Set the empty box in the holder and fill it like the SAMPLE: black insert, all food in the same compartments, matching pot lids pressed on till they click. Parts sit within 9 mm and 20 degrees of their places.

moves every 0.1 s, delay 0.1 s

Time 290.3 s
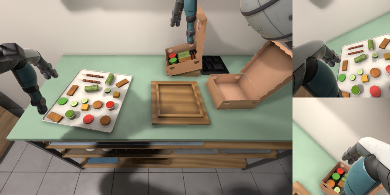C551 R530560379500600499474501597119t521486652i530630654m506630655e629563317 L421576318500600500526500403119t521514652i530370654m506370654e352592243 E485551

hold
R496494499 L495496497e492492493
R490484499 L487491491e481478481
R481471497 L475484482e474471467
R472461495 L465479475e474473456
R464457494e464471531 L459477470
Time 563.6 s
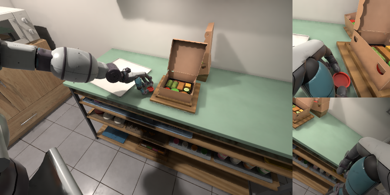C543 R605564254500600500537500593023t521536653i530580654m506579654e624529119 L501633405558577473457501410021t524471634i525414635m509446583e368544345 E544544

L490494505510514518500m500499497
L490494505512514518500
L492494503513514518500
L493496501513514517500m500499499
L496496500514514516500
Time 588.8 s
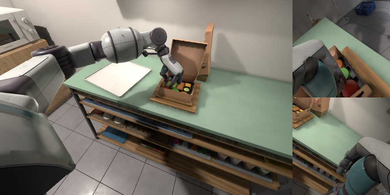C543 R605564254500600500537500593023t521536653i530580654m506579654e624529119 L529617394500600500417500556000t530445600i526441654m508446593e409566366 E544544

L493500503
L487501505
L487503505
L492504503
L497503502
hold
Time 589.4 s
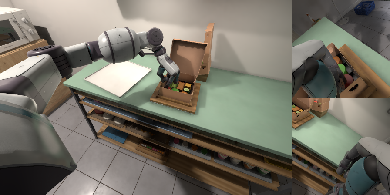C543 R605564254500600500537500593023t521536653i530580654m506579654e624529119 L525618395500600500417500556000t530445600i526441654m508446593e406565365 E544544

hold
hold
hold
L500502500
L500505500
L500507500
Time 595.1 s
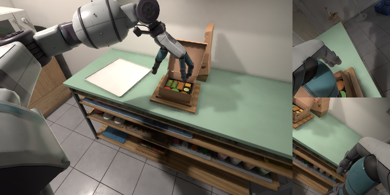C543 R605564254500600500537500593023t521536653i530580654m506579654e624529119 L522585374500600500405500533119t521513652i530376655m506370654e392552361 E544544

hold
hold
hold
hold
hold
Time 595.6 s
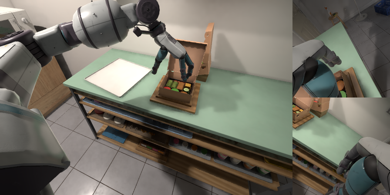C543 R605564254500600500537500593023t521536653i530580654m506579654e624529119 L522585374500600500405500533119t521514652i530376655m506370654e392552361 E544544

done
